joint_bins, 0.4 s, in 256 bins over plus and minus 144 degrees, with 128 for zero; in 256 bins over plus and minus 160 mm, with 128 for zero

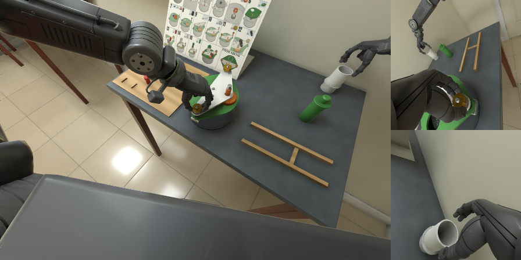R joints 94 44 -103 36 116 -52 -27, 687 -451 110, 0 0 -100, 98 20 0, 63, tips 13 2 104, 20 77 106, 5 77 105, -9 33 55, -18 33 50. L joints 127 43 -128 131 98 -29 9, 392 54 134, 0 0 -100, -34 94 0, 23, tips 12 -21 104, 21 -57 106, 6 -57 106, -8 -34 56, -18 -33 50. Torso joints 683. Base. Head 10 60. Camera 120 9 486, 49 9 -87, 17 -98 0

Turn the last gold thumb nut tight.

128 128 128 128 128 128 128 199 128 128 128 128 128 128 128 128 128 128 128 128 128 128 128 126 129 130 127 134 126 119 16 130 106 120 127 139 125 128 139 124 128 128 125 128 128 125 128 128 128 128 128 128
